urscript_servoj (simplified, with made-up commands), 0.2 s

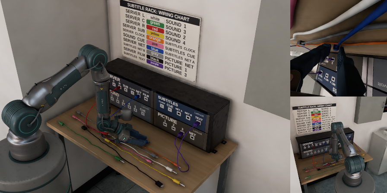R joints 19 63 119 37 -59 7, 535 -306 21, 47 -70 -53, 86 51 9, 23. Torso joints 232. Base. Camera -738 -980 1170, 76 40 -52, 46 -89 -1
servoj([0.3266, 1.0927, 2.0776, 0.6424, -1.0329, 0.1233])
rq_move(189)
set_torso([0.232])
set_base([0.000, 0.000, 0.0000])

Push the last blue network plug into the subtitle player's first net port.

servoj([0.3284, 1.0943, 2.0735, 0.6391, -1.0205, 0.1274])
rq_move(231)
